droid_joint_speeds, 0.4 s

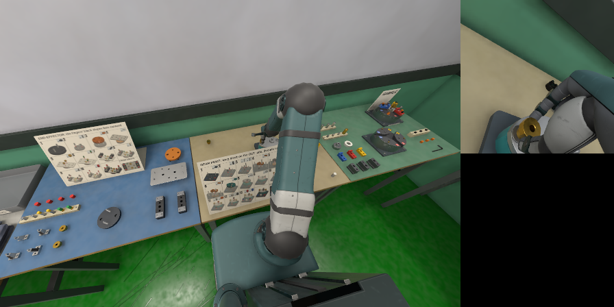R joints 19 41 108 -6 0, 613 -172 98, 0 0 -100, 95 -33 0, 13, tips 13 27 125, 17 65 125, 7 45 69. Torso joints 694. Base. Camera 13 157 818, 59 -12 -80, -20 -98 0

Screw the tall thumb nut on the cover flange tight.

[0.00, 0.00, 0.00, 0.00, 0.00, 0.80, -0.019, -0.043, 0.008, 0.003, 0.043, 0.010, 0.000, 0.000, 0.000, 0.000, 0.000, 0.000, 0.000]
